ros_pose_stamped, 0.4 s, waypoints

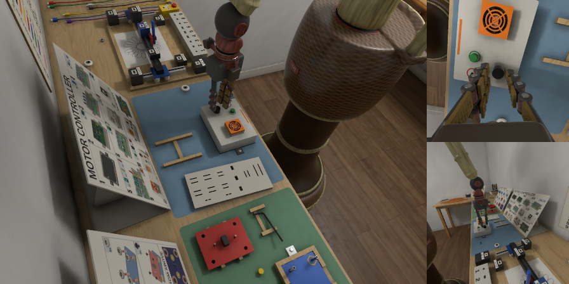R 523 120 86, 0 1 -100, 93 37 1, 28. Base. Camera 775 703 755, -24 -54 -81, -96 27 10
pose: {position: {x: 0.5234, y: 0.1198, z: 0.0864}, orientation: {x: -0.560, y: -0.828, z: -0.005, w: 0.000}}
gripper: {position: 0.0277}
base: {forward: 0.0000, left: 0.0000, turn_left: 0.000}

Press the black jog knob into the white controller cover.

pose: {position: {x: 0.5222, y: 0.1191, z: 0.0854}, orientation: {x: -0.560, y: -0.828, z: -0.007, w: 0.005}}
gripper: {position: 0.0000}
base: {forward: 0.0006, left: -0.0010, turn_left: 0.000}
